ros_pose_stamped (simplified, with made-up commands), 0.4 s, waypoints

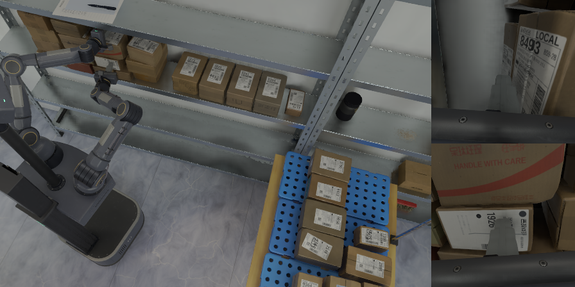R 617 94 1151, 92 40 -7, 40 -92 0, 0. L 704 135 1300, 94 23 -24, -23 -6 -97, 0. Base. Camera -240 -991 2583, 43 22 -87, 48 -87 2
right_pose: {position: {x: 0.6171, y: 0.0943, z: 1.1511}, orientation: {x: -0.716, y: -0.148, z: -0.668, w: 0.140}}
right_gripper: {position: 0.0000}
left_pose: {position: {x: 0.7039, y: 0.1346, z: 1.3002}, orientation: {x: -0.620, y: 0.485, z: -0.382, w: 0.484}}
left_gripper: {position: 0.0000}
base: {forward: 0.0000, left: 0.0000, turn_left: 0.000}

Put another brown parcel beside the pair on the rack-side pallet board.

right_pose: {position: {x: 0.6169, y: 0.0942, z: 1.1509}, orientation: {x: -0.716, y: -0.147, z: -0.668, w: 0.140}}
right_gripper: {position: 0.0003}
left_pose: {position: {x: 0.7039, y: 0.1342, z: 1.2903}, orientation: {x: -0.620, y: 0.485, z: -0.382, w: 0.484}}
left_gripper: {position: 0.0003}
